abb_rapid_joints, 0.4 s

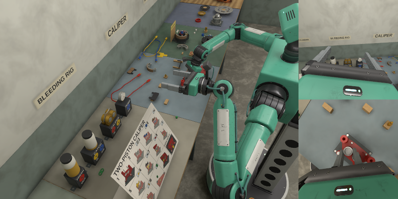R joints 75 37 -84 111 -109 69 18, 564 -57 72, 21 33 -92, 83 -56 -1, 29. L joints 8 74 46 142 57 -76 -150, 444 438 499, 99 9 -7, 7 -97 -22, 110. Torso joints 634. Base. Camera 123 1072 1099, 40 -58 -71, -86 -51 -6
T_ROB_R: MoveAbsJ [75.1,37.0,-84.1,111.0,-109.0,69.3,18.5], vmax, fine, tool0;
T_ROB_R: g_MoveTo 28.9;
T_ROB_L: MoveAbsJ [7.6,74.0,45.7,141.8,57.2,-76.2,-149.7], vmax, fine, tool0;
T_ROB_L: g_MoveTo 110.0;
Set_torso [633.8];
Set_base [0.0,0.0,0.0];

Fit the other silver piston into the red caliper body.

T_ROB_R: MoveAbsJ [75.1,37.0,-84.1,110.9,-109.0,69.3,18.4], vmax, fine, tool0;
T_ROB_R: g_MoveTo 43.9;
